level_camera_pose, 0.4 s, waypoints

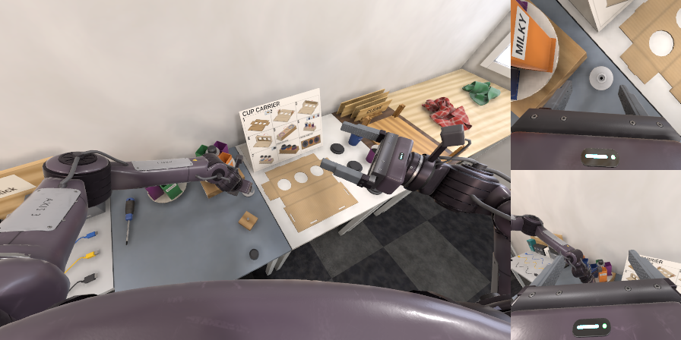R 172 296 275, -84 7 54, 54 -4 84, 110. L -57 710 419, 16 90 40, 93 0 -38, 79. Base. Camera 791, 0 81 58, 100 0 0
R543574319416507554554496584110 L486677355516590540593500462079 B500500500

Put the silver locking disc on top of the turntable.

L491682357516590541594500465082
